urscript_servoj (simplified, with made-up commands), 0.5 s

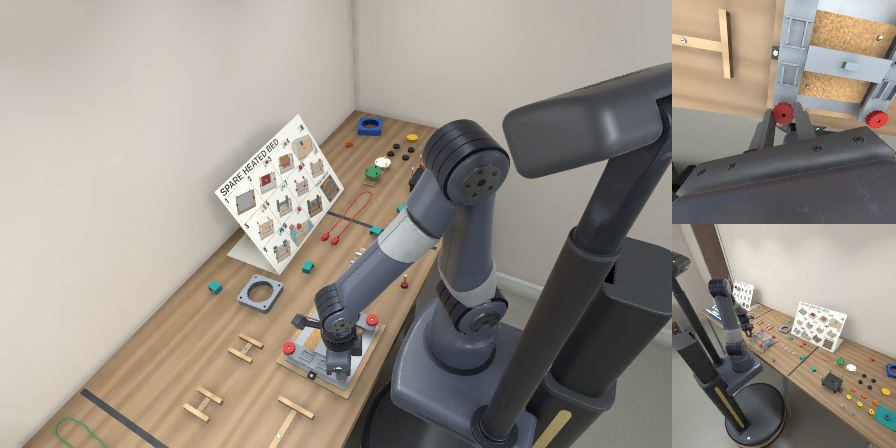R joints -45 16 121 0 42 -161, 261 197 901, 1 0 -100, 44 -90 0, 28. Torso joints 480. Base. Camera 13 554 1753, 39 -60 -70, -87 -49 -6
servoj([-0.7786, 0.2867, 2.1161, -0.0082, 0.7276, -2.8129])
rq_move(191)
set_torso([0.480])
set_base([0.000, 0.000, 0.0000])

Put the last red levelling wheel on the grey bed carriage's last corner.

servoj([-0.7853, 0.3082, 2.1152, -0.0018, 0.7035, -2.8367])
rq_move(254)
